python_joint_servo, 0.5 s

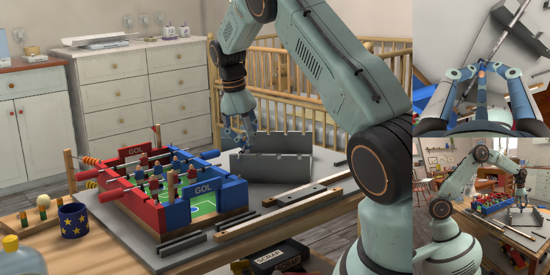R joints 95 43 79 2 59 123, -113 -594 88, -16 0 -99, -76 63 13, 14, tips 0 -11 149, 14 10 148, -14 10 148. Torso joints 163. Base. Camera 519 505 489, -41 -87 -29, -89 44 -7
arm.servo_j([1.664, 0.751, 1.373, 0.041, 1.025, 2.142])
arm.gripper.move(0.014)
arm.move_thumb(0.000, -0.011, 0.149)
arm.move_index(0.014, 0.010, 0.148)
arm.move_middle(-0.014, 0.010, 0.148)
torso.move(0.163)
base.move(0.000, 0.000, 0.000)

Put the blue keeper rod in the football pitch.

arm.servo_j([1.670, 0.712, 1.355, 0.040, 1.081, 2.082])
arm.gripper.move(0.000)
arm.move_thumb(0.000, 0.011, 0.136)
arm.move_index(0.003, -0.003, 0.140)
arm.move_middle(-0.004, -0.006, 0.140)
